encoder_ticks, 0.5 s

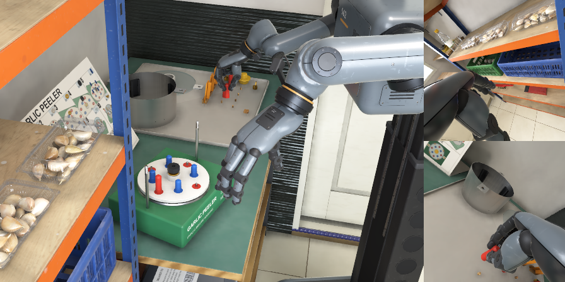R joints -49 54 8 128 20 -44 48, 344 -460 95, 0 0 -100, 94 -33 0, 4, tips 16 37 123, 24 56 124, 6 58 124, -13 40 60. L joints 65 134 -65 123 -88 55 -134, 426 431 385, 0 -1 -100, -87 -50 1, 96, tips 17 13 122, 29 -106 123, 6 -107 125, -18 -107 121. Torso joints 742. Base. Camera 592 1201 958, -10 -83 -54, -99 10 3
1494,2666,2134,3510,2274,1548,2591,4,16,37,123,24,56,124,6,58,124,-13,40,60,2784,3573,1308,3446,1049,2677,521,96,17,13,122,29,-106,123,6,-107,125,-18,-107,121,742,0,0,2048

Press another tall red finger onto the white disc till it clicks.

1749,2802,2054,3535,2375,1381,2646,0,22,70,107,23,40,117,6,42,116,-13,41,57,2783,3573,1307,3445,1049,2676,521,96,17,13,122,29,-106,123,6,-107,125,-18,-107,121,742,0,0,2048
